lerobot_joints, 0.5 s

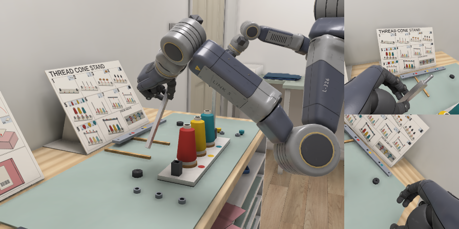R joints 75 67 -83 107 58 -68 18, 488 -289 170, 0 0 -100, 98 20 0, 41, tips 15 19 125, 24 75 125, 6 75 125, -10 40 66, -21 39 60. L joints 67 33 -44 105 71 -86 11, 470 231 216, 1 -66 -75, -99 8 -8, 6, tips 14 -35 125, 24 -55 126, 6 -57 125, -10 -42 56, -22 -42 51. Torso joints 621. Base. Camera 117 961 372, 40 -88 -25, -91 -42 0
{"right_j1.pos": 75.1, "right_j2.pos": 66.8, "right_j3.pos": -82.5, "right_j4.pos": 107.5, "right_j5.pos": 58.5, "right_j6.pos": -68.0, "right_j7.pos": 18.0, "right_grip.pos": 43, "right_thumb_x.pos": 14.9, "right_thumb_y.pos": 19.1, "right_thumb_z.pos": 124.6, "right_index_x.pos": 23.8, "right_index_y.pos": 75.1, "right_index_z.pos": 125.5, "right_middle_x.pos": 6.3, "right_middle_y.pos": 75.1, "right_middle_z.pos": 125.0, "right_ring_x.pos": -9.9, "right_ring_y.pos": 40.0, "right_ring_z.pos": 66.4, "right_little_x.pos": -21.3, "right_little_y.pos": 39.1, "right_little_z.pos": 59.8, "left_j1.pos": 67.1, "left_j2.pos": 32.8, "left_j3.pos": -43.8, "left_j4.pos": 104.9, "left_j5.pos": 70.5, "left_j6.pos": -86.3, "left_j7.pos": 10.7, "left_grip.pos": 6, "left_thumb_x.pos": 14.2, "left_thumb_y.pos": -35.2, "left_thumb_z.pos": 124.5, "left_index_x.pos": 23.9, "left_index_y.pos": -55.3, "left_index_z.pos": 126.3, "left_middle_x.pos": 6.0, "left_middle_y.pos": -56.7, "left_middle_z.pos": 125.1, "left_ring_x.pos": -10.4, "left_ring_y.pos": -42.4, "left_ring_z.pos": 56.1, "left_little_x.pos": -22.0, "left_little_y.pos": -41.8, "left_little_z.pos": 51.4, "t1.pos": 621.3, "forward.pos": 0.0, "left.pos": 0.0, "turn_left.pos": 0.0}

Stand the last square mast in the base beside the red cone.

{"right_j1.pos": 75.1, "right_j2.pos": 66.8, "right_j3.pos": -82.5, "right_j4.pos": 107.4, "right_j5.pos": 58.5, "right_j6.pos": -68.0, "right_j7.pos": 18.0, "right_grip.pos": 43, "right_thumb_x.pos": 14.8, "right_thumb_y.pos": 19.0, "right_thumb_z.pos": 124.6, "right_index_x.pos": 23.8, "right_index_y.pos": 74.7, "right_index_z.pos": 124.8, "right_middle_x.pos": 6.3, "right_middle_y.pos": 75.4, "right_middle_z.pos": 125.0, "right_ring_x.pos": -9.9, "right_ring_y.pos": 40.2, "right_ring_z.pos": 67.0, "right_little_x.pos": -20.9, "right_little_y.pos": 38.4, "right_little_z.pos": 59.3, "left_j1.pos": 77.0, "left_j2.pos": 23.8, "left_j3.pos": -36.7, "left_j4.pos": 99.1, "left_j5.pos": 84.6, "left_j6.pos": -94.2, "left_j7.pos": 7.7, "left_grip.pos": 0, "left_thumb_x.pos": 17.7, "left_thumb_y.pos": -58.9, "left_thumb_z.pos": 114.5, "left_index_x.pos": 20.8, "left_index_y.pos": -42.9, "left_index_z.pos": 120.7, "left_middle_x.pos": 5.6, "left_middle_y.pos": -46.7, "left_middle_z.pos": 120.2, "left_ring_x.pos": -10.6, "left_ring_y.pos": -42.7, "left_ring_z.pos": 55.9, "left_little_x.pos": -21.6, "left_little_y.pos": -41.9, "left_little_z.pos": 51.3, "t1.pos": 621.4, "forward.pos": 0.0, "left.pos": 0.0, "turn_left.pos": 0.0}
